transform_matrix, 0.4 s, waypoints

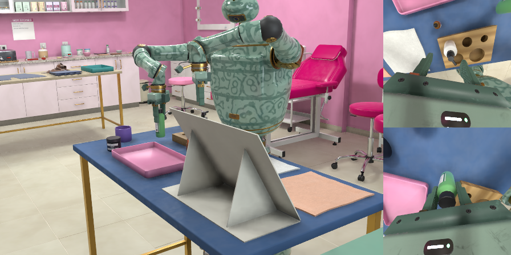R 468 -171 111, 0 -1 -100, -97 -25 0, 41. L 449 54 212, 0 1 -100, -65 -76 -1, 67. Base. Camera 1716 1184 527, -71 -66 -24, -68 74 -3
right matrix: 0.246 -0.969 0.000 0.468 -0.969 -0.246 -0.006 -0.171 0.006 0.002 -1.000 0.111; gripper: 0.041
left matrix: 0.759 -0.652 -0.003 0.449 -0.652 -0.759 0.013 0.054 -0.011 -0.007 -1.000 0.212; gripper: 0.067
base: 0.000 0.000 0.000

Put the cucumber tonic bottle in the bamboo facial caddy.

right matrix: 0.254 -0.967 0.000 0.436 -0.967 -0.254 -0.007 -0.101 0.007 0.002 -1.000 0.153; gripper: 0.001
left matrix: 0.544 -0.839 -0.007 0.517 -0.839 -0.544 0.013 0.064 -0.015 -0.001 -1.000 0.173; gripper: 0.063
